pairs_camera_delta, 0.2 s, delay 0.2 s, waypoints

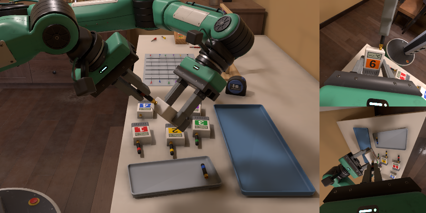R -37 -29 641, 62 47 63, -75 61 27, 8. L 24 15 687, -62 78 3, -48 -41 77, 49. Camera 506, 0 -89 -46

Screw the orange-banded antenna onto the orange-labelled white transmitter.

R: position x=+0 y=+0 z=+1 rotation rx=+32.2 ry=+24.4 rz=+33.1 grip=-8 | L: position x=-1 y=-1 z=+0 rotation rx=+0.0 ry=-0.6 rz=-0.3 grip=-10
